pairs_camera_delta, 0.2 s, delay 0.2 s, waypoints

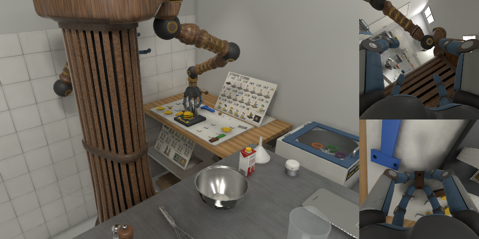R 98 -81 2045, 2 90 44, -96 15 -25, 40, tips 0 -29 179, 31 0 180, 1 30 179, -29 0 180. L -251 -431 1647, 65 2 -76, 1 -100 -1, 138, tips 0 79 179, 78 0 179, 0 -79 179, -78 0 179. Base. Camera 1714, -2 -90 -44

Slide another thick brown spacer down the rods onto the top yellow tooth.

R: position x=+0 y=+1 z=+0 rotation rx=-0.1 ry=+0.7 rz=+0.0 grip=-18 thumb thumb_x=+0 thumb_y=+6 thumb_z=-3 index index_x=-10 index_y=+0 index_z=-5 middle middle_x=-1 middle_y=-10 middle_z=-5 ring ring_x=+10 ring_y=+0 ring_z=-5 | L: position x=+0 y=+0 z=+1 rotation rx=+0.1 ry=+0.0 rz=+0.1 grip=+1 thumb thumb_x=+0 thumb_y=+0 thumb_z=+0 index index_x=+0 index_y=+0 index_z=+0 middle middle_x=+0 middle_y=+0 middle_z=+0 ring ring_x=+0 ring_y=+0 ring_z=+0 | base forward=+0 left=+1 turn_left=+0.1
